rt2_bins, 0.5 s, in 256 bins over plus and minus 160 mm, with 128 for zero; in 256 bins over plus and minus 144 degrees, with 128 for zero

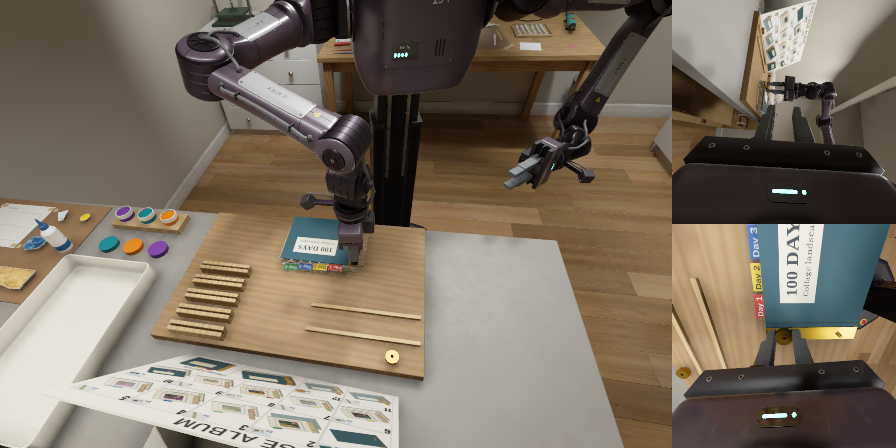R 457 -181 67, 0 0 -100, -99 14 0, 23. L 337 196 132, 48 -88 0, 0 0 100, 24. Base. Camera 922 -192 663, -68 -3 -73, 4 100 -8

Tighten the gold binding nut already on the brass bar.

0 128 128 128 128 128 75 255 128 128 128 128 128 128 199 128 128 128
